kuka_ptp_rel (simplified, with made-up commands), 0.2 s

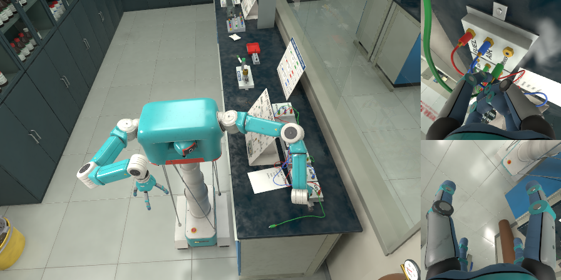R joints 86 40 -46 103 99 -115 -7, 401 -120 1176, 0 0 -100, 0 100 0, 126, tips 0 -73 123, 72 0 123, 0 72 123, -72 0 123. L joints 81 82 -117 83 -87 92 -20, 300 632 953, -60 37 -71, 60 -38 -70, 0, tips 0 -18 96, 6 0 122, 0 17 68, -10 0 123. Torso joints 501. Base. Camera 1050 222 2226, -67 -5 -74, 3 100 -8

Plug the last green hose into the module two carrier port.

; hold
